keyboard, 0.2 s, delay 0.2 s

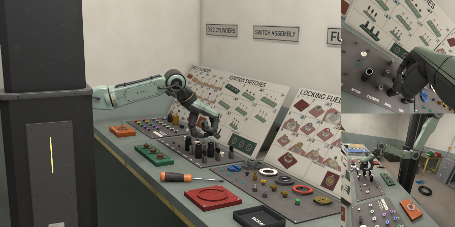R 121 456 1601, 0 100 0, 93 0 36, 0, tips 22 43 128, 25 68 131, 8 52 83, -14 50 72. Base. Camera 1347, 0 22 98, 100 1 0

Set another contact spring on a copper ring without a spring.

> a42 f1 s17 q1 thumb 1 1 0 index 1 -1 0 middle 0 1 -1
